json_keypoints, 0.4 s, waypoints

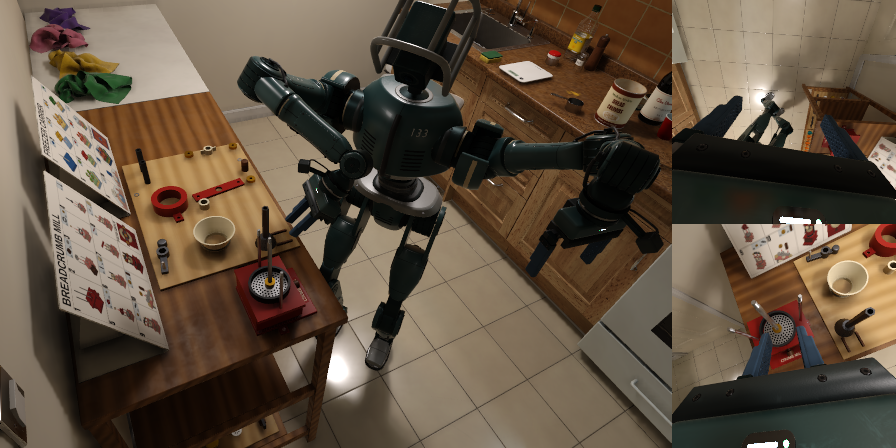R 462 -95 249, 45 -46 -77, -72 -69 -1, 36. L 438 432 433, 0 0 -100, 72 -69 0, 110. Base. Camera 1095 266 989, -66 -27 -71, -47 88 10
{"right": {"points": [408.9, -40.1, 341.4, 482.5, -75.5, 249.2, 442.3, -113.8, 248.6]}, "left": {"points": [438.0, 431.5, 552.5, 485.0, 387.1, 432.4, 391.0, 476.9, 432.7]}, "base": [0.0, 0.0, 0.000]}

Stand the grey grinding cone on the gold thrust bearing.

{"right": {"points": [345.2, -161.1, 294.9, 396.3, -215.2, 196.8, 344.7, -235.9, 197.1]}, "left": {"points": [437.8, 431.4, 552.8, 484.9, 387.1, 432.6, 390.9, 476.9, 433.1]}}
